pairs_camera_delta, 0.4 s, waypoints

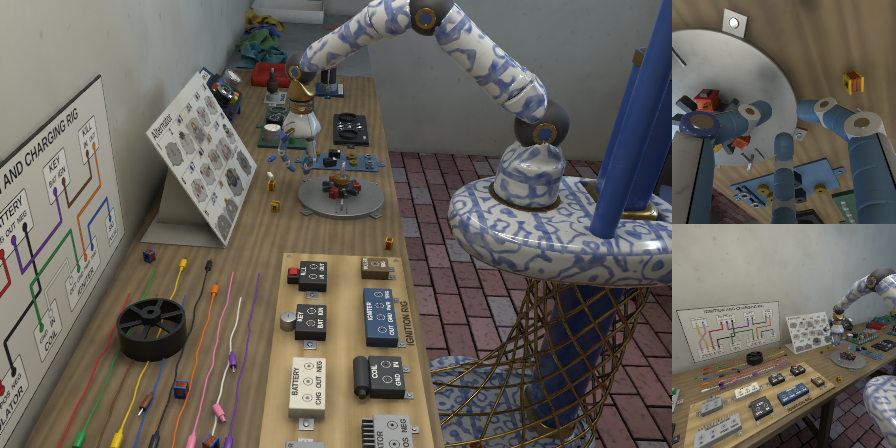R -87 -147 1499, -3 84 54, -56 -46 68, 26, tips 0 -21 147, 18 10 147, -19 11 147. Base. Camera 743, 5 -85 -52

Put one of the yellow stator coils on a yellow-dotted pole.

position x=-57 y=-21 z=+22 rotation rx=+0.5 ry=-39.4 rz=-24.0 grip=+1 thumb thumb_x=+0 thumb_y=+0 thumb_z=+0 index index_x=+0 index_y=+0 index_z=+0 middle middle_x=+0 middle_y=+0 middle_z=+0 | base forward=+0 left=+0 turn_left=+0.0
